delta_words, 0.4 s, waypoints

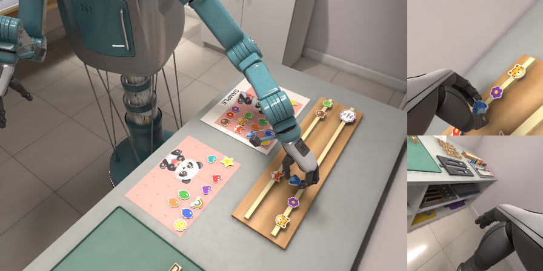R -541 609 666, 0 100 0, -32 0 -95, 96, tips 15 -12 123, 21 106 124, 4 106 125. L 251 713 497, 1 100 0, -77 0 64, 26, tips 15 -25 125, 21 -66 125, 4 -66 125. Base. Camera 781, 0 73 68, 100 0 0

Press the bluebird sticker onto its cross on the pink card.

R right 0 L left 165 up 7 near 35 tipaway 0 close 15t500495499i499504499m500501499 B500500500
